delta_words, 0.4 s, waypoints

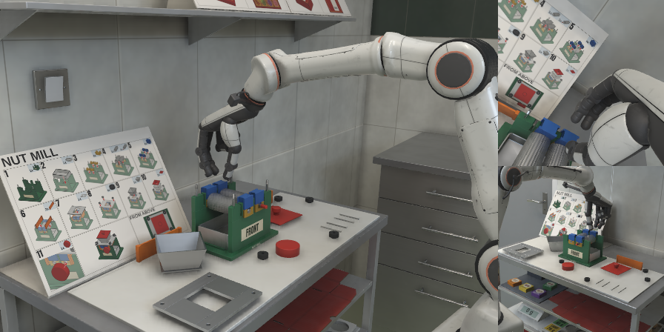R -68 355 1220, -1 100 2, -78 -2 63, 31, tips 22 41 177, 33 92 178, 9 92 178, -14 57 92, -31 56 84. Base. Camera 530, 0 27 96, 100 -2 0

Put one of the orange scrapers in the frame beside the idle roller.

R right 11 up 23 away 18 ccw 1 tipleft 1 close 11t500505500i500493500m500493500r500500501l501499501 B500500500
